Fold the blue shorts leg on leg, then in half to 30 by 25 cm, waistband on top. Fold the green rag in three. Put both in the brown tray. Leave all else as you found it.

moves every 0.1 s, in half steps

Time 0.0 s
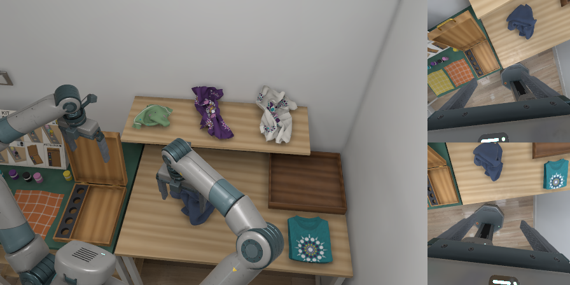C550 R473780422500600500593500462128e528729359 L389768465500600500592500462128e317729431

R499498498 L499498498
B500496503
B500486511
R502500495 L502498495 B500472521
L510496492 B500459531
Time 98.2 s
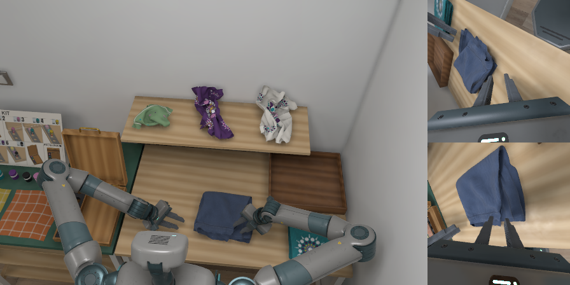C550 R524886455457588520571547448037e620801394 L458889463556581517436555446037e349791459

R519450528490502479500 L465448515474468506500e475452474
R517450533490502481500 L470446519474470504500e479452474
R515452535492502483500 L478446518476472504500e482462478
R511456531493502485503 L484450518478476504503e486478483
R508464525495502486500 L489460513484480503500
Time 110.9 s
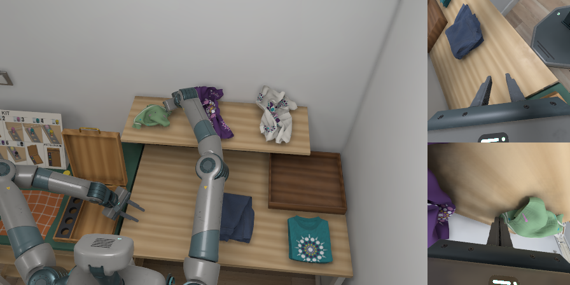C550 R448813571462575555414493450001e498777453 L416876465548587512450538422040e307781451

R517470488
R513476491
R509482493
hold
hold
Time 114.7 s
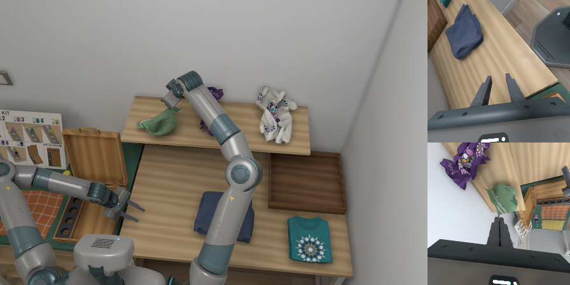C550 R454758523460575552439521423001e522740423 L416876465548587512450538422040e307781451

R511498414495486494500
R511498414495486494500
R511498414495486492500
R511498414495486492500
R511500414495486492500e533494465
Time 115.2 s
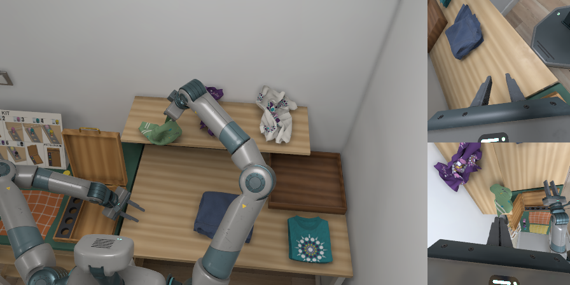C550 R456758506459579546448522417001e532739415 L416876465548587512450538422040e307781451

R511500414495486492500
R509502415495486492500
R509506415495488494500
R508516419497488494500
R508526421497490494500
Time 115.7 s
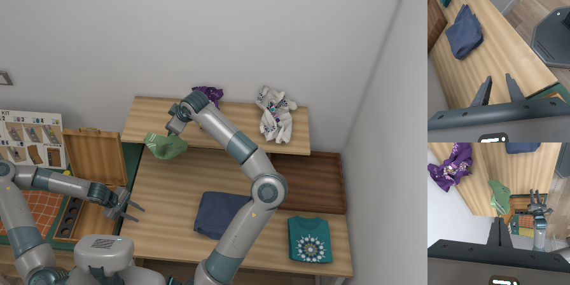C550 R458760488459582541457522412001e540738406 L416876465548587512450538422040e307781451

R506536425497490494500
R505542429497490494500e537510472
R503546431498490496500
R503548435498490496500
R504548441498492496500
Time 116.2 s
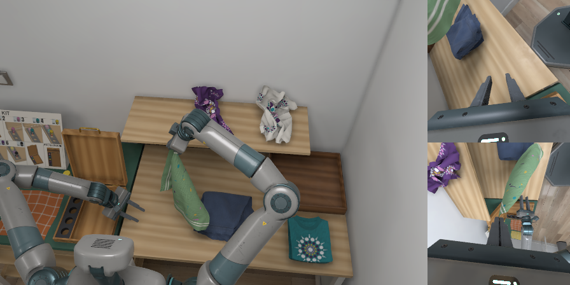C550 R459769474459583537464523410001e548741400 L416876465548587512450538422040e307781451

R503542449498492496500
R502532462498494496500
R501522472
R500514484
hold
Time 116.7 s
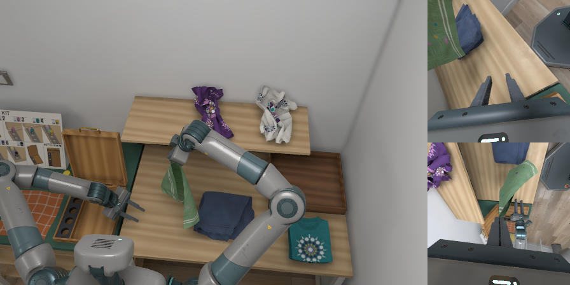C550 R459775468460585535467523408001e553743397 L416876465548587512450538422040e307781451

hold
hold
hold
hold
hold
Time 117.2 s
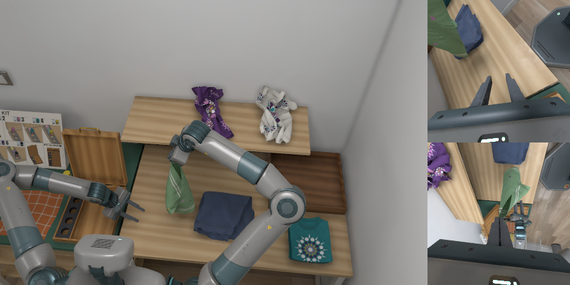C550 R459775468460585535467522408001e553743397 L416876465548587512450538422040e307781451

R498496498
hold
R498498498
hold
hold
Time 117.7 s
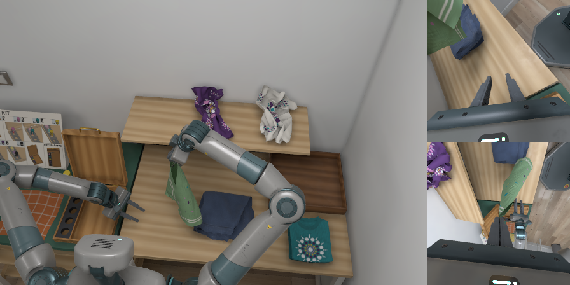C550 R459775468460585535467522408001e552743397 L416876465548587512450538422040e307781451

R500498498
hold
hold
hold
hold
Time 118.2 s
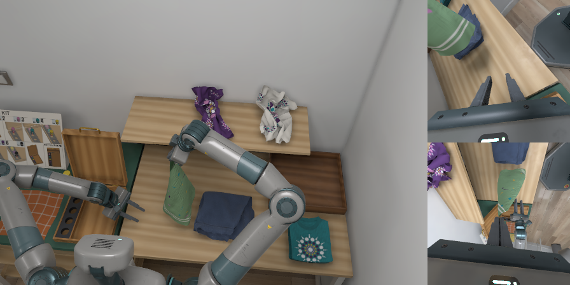C550 R459775468460585535467522408001e552743398 L416876465548587512450538422040e307781451

hold
hold
hold
hold
hold
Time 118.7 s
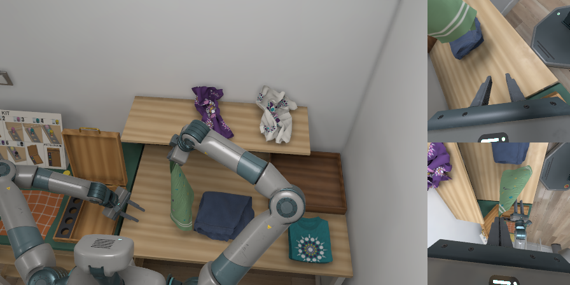C550 R459775468460585535467522408001e552743398 L416876465548587512450538422040e307781451

hold
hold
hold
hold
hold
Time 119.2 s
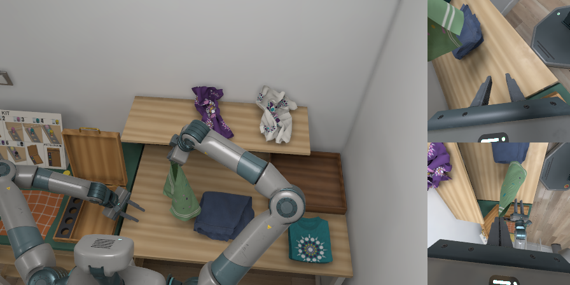C550 R459775468460585535467522408001e552743398 L416876465548587512450538422040e307781451

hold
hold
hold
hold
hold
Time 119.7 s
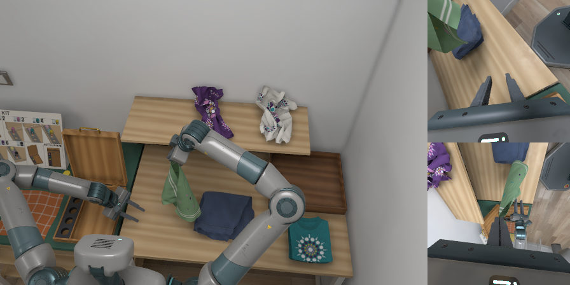C550 R459775468460585535467522408001e552743398 L416876465548587512450538422040e307781451

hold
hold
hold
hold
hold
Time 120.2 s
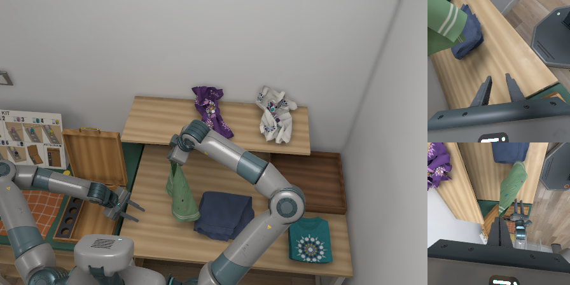C550 R459775468460585535467522408001e552743398 L416876465548587512450538422040e307781451

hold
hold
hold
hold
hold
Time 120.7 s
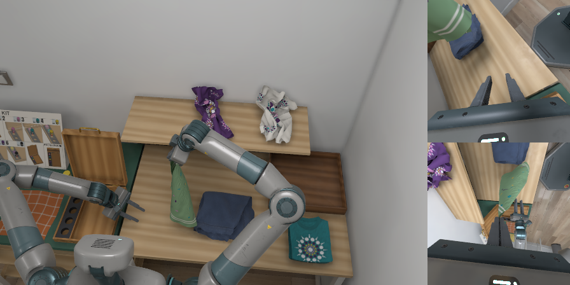C550 R459775468460585535467522408001e552743398 L416876465548587512450538422040e307781451

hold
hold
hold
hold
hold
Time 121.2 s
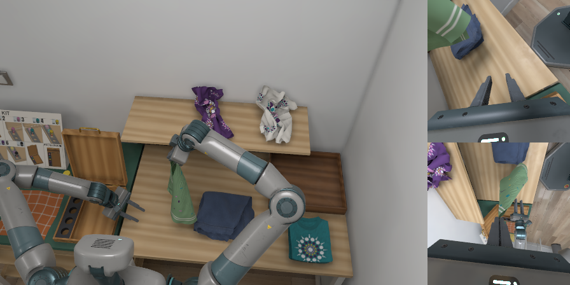C550 R459775468460585535467522408001e552743398 L416876465548587512450538422040e307781451

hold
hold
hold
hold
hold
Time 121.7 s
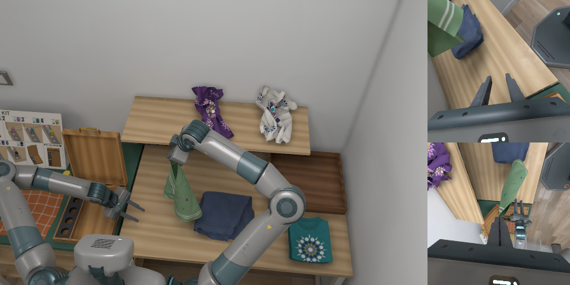C550 R459775468460585535467522408001e552743398 L416876465548587512450538422040e307781451

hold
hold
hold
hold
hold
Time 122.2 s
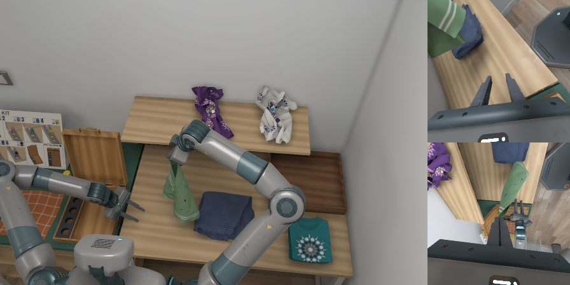C550 R459775468460585535467522408001e552743398 L416876465548587512450538422040e307781451

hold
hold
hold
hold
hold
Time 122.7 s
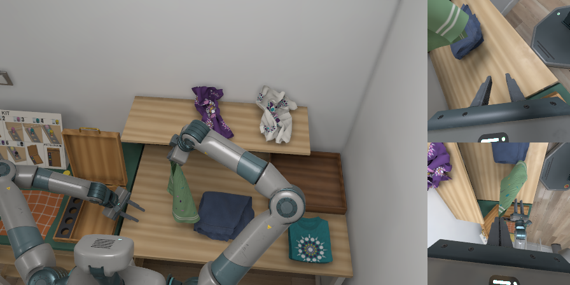C550 R459775468460585535467522408001e552743398 L416876465548587512450538422040e307781451

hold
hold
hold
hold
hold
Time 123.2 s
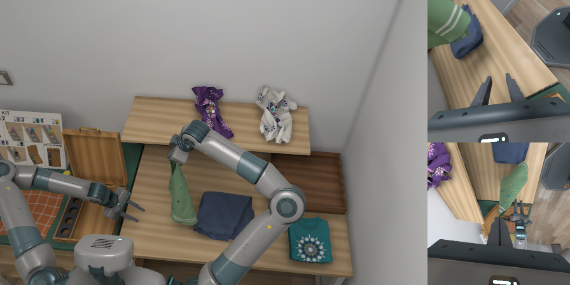C550 R459775468460585535467522408001e552743398 L416876465548587512450538422040e307781451

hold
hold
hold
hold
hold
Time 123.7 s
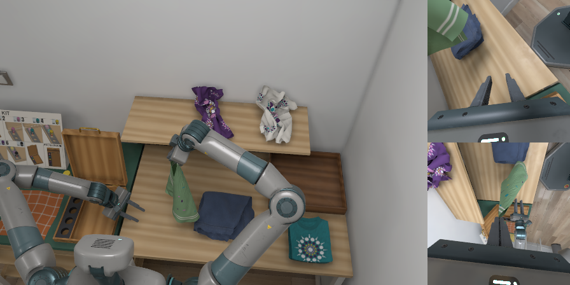C550 R459775468460585535467522408001e552743398 L416876465548587512450538422040e307781451

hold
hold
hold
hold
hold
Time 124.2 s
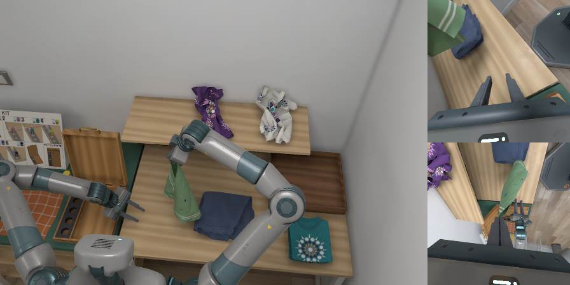C550 R459775468460585535467522408001e552743398 L416876465548587512450538422040e307781451

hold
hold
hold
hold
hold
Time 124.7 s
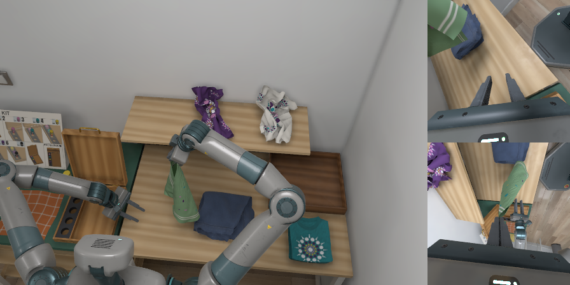C550 R459775468460585535467522408001e552743398 L416876465548587512450538422040e307781451

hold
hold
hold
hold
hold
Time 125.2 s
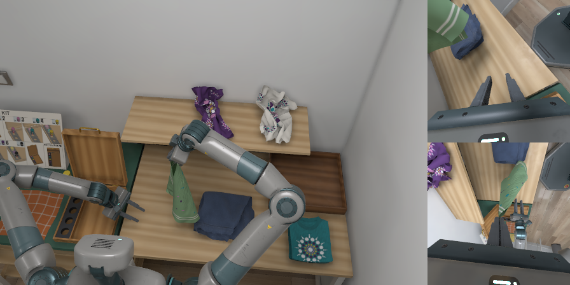C550 R459775468460585535467522408001e552743398 L416876465548587512450538422040e307781451

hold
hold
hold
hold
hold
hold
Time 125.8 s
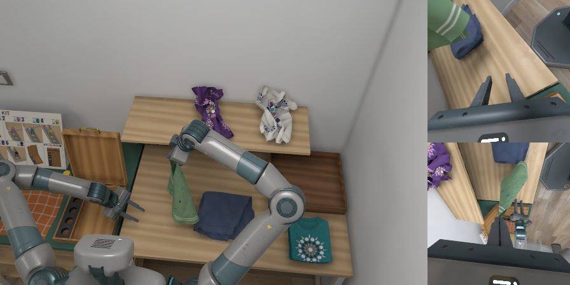C550 R459775468460585535467522408001e552743398 L416876465548587512450538422040e307781451

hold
L500490496497496494500
L501480494495492488503
L501468490492486479500
L503460488491482471505
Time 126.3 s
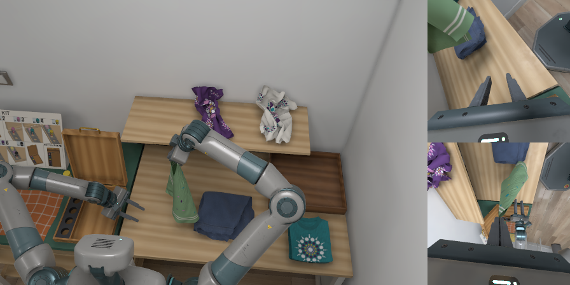C550 R459775468460585535467522408001e552743398 L416873465552584512456539419043e304782449

L503456488489478467500
L505454487488476465500
L505456487486476465500
L505458487486476463504
L505462487486478463500
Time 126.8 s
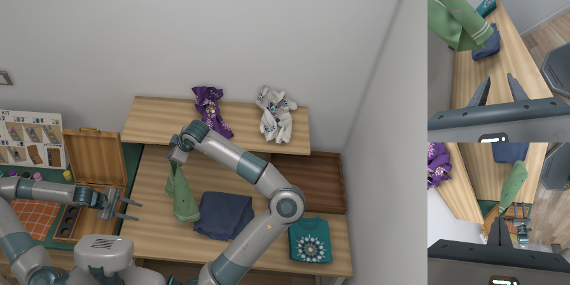C550 R459775468460585535467522408001e552743398 L417864463569570515480539410049e290791441

L505466489486478463500
L505468489486480463500
L507470487484482463500
L509472487482484464500
L515472484480486464500
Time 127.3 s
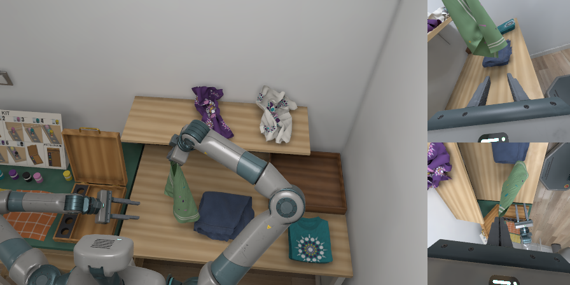C550 R459775468460585535467522408001e552743398 L418858461583552520503531405049e281804433

L519474486480488462500
L523474486480488462500
L523476486480488462500
L525478485480490462500
L523482488480490466500
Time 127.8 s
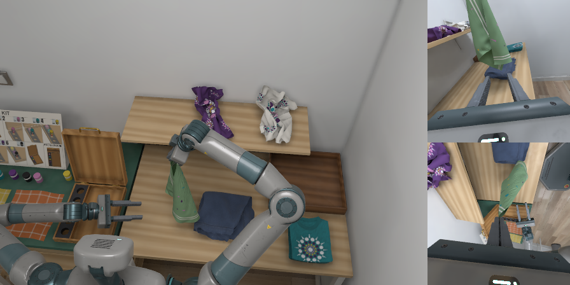C550 R459775468460585535467522408001e552743398 L423853458593531521518513402049e277822428

L521484490483490470500
L517488492488492477500
L511492493492494483500
L508494495
hold
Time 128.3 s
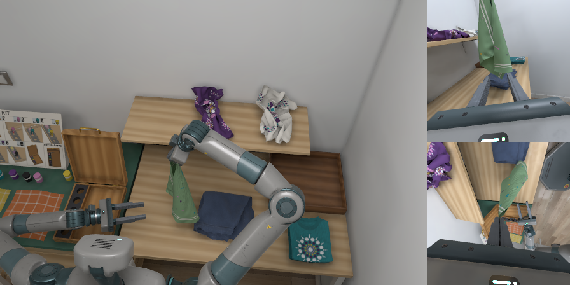C550 R459775468460585535467522408001e552743398 L426851457595518524524501403049e278838424

L502496498500500498500
hold
hold
hold
hold
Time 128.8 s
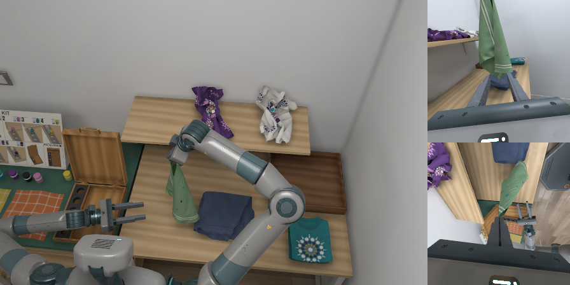C550 R459775468460585535467522408001e552743398 L426850457596517524524500403049e278838424

hold
hold
hold
hold
hold
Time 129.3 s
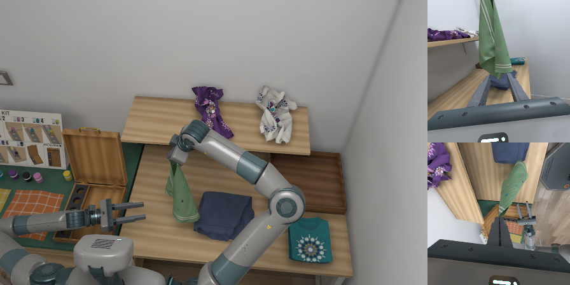C550 R459775468460585535467522408001e552743398 L426850457596517524524500403049e278838424

hold
hold
hold
hold
hold
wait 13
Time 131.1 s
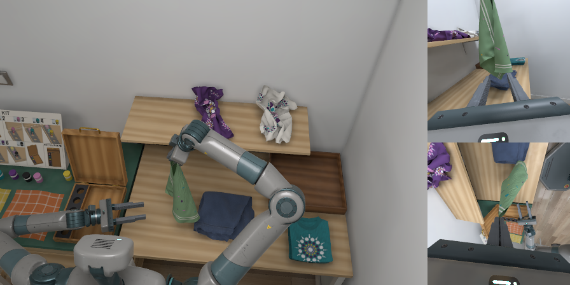C550 R459775468460585535467522408001e552743398 L426850457596517524524500403049e278838424

hold
hold
hold
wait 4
R500498496502496500500
R500498496502494498500 L502500500
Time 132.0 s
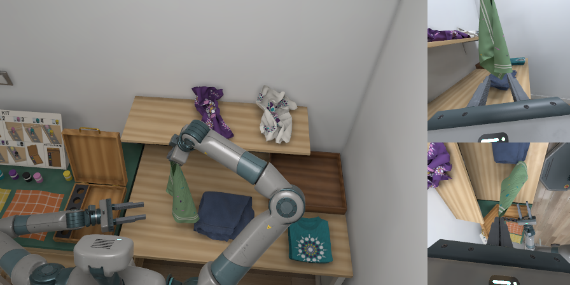C550 R459775468460585535468523408001e552743398 L426850457596517524524500403049e278838424

R502496498504490496500
R502496498505488493500 L504500502500502498500
R500494498507484493500
R500494496507484493500 L504498502
R500496498507484493500e496500504 L502500504
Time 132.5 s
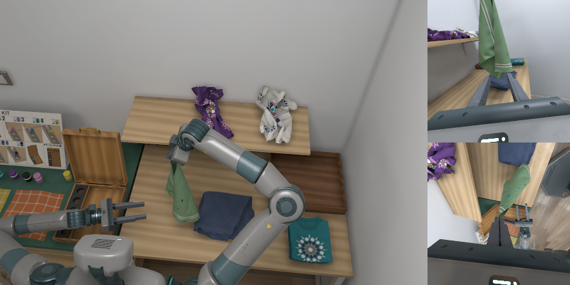C550 R459775468460585535479528406001e552744399 L427850457596516523523500403049e279838425

R502496498507484493500 L504500504500502500500
R502496498507484493500
R502494496507484493500 L504498502502502498500
R502496498505484493500 L504498502
R500494498505484493500 L504500502
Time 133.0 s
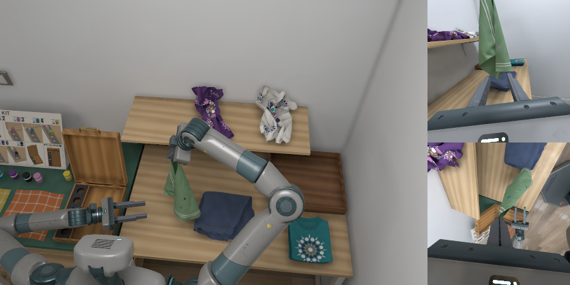C550 R459774468460585534491533406001e552744399 L427851458596515522522500402049e279838426

R500494498507484493500 L502498502500502498500
R500494496507484493500 L502500502
R502496496507484493500 L502498504
R502496496507484493500 L504500504502502500500
R500496498507484493500
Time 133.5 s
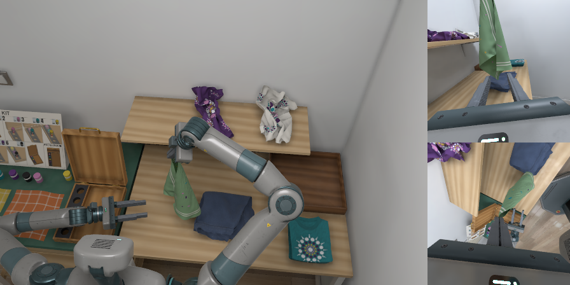C550 R459773468461586534504538408001e552745401 L428851459597515521521500402049e280837427

R500496498507484493500 L504500502
R500496498507484493500 L504498502500502498500
R500494496507484493500 L504498502
R502494496507484493500 L504498502500502498500
R502494496507484493500 L504500502
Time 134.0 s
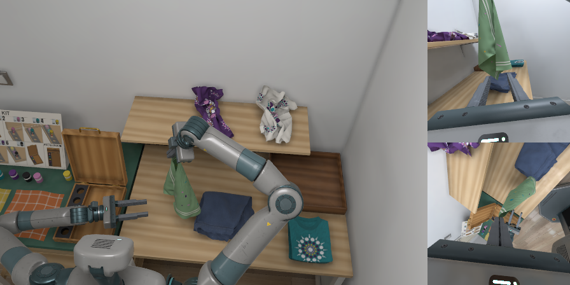C550 R459773468461586534517542411001e552745402 L428851460597514519520500402049e280836428

R502496498505486493500 L504500502
R500496498505486493500 L502500502500502498500
R500496498507484493500e496500504 L502498502
R500496498507484493500 L502498504502502498500
R500494496507484493500 L504498502
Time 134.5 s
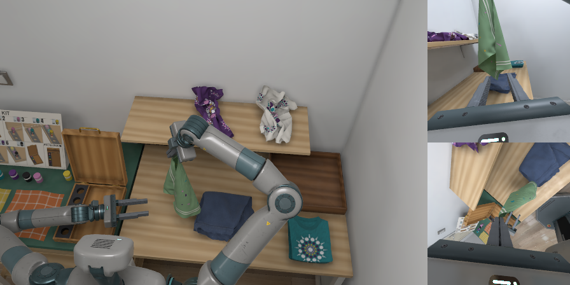C550 R459772468462586533529545416001e551745403 L429851461598512518519500402049e281836429

R502494496507484493500 L504500502
R502494498507484493500 L504500502500502500500
R502496498507484493500 L502500504
R500496498507484493500 L504498504500502498500
R500496498507484493500 L504498502
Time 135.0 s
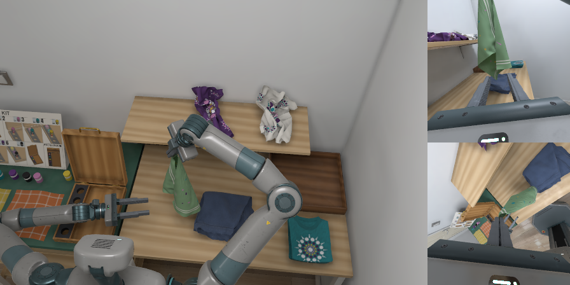C550 R459771468462586533540548422001e551746404 L430851462598512517517500402049e282835430

R500494498507484493500 L504500502500502498500
R500494496507484493500
R500496496505484493500 L502500502
R502496496505484493500 L504498502502502500500
R502496498506486495500 L504498502
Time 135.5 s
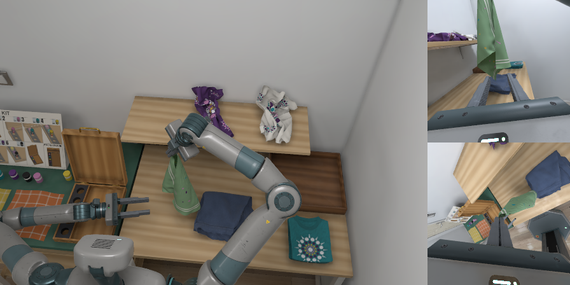C550 R459771468462587533552549430001e550747405 L430852463598511516516500401049e282834431

R502496498506488495500 L504498502
R502496498506490495500 L502500500500500498500
L502500500
hold
hold
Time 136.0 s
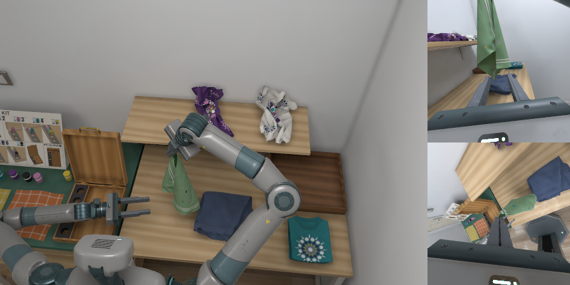C550 R459770468463587533556550434001e550747406 L431852464598510516516500401049e283834432

hold
hold
hold
hold
L502496498
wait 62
L504498504500506500500
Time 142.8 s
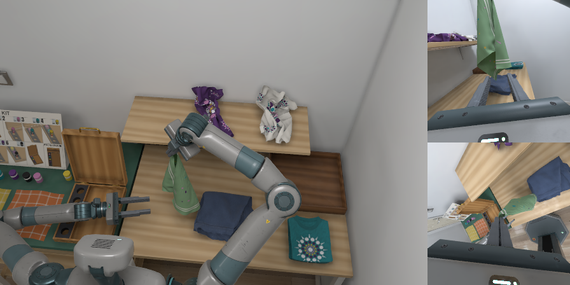C550 R459770468463587533556550434001e550747406 L431851464598510516516500401049e283834432

L507496513500512500500
L515494525500520498500e532410557
L519492532500526498500e549404567
L524494534500530500500e559408570
L523494532500532500500
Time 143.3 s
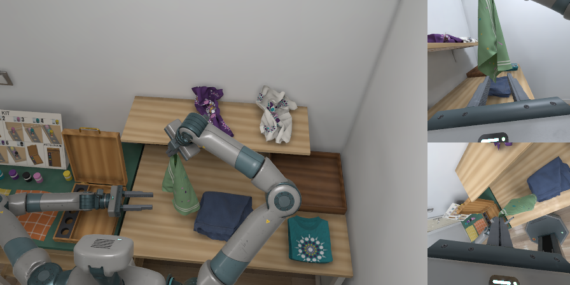C550 R459770468463587533556550434001e550747406 L434851469600508502502500400049e290819443

R502498496 L527494525500534500500
L528494519500534500500
L529496513502534500500
L531496509500534500500
L531498505500534500500
